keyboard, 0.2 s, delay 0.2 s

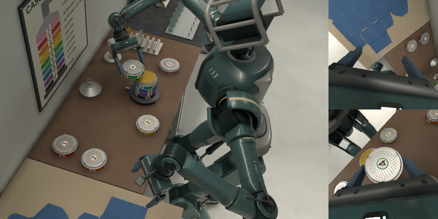R -31 1225 1325, 39 71 -58, -84 1 -55, 97. L 31 1127 679, -36 93 9, -42 -25 87, 110. Base. Camera 2141, 6 74 66, 100 -9 0

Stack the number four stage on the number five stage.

R> d24 f4 s3 x9
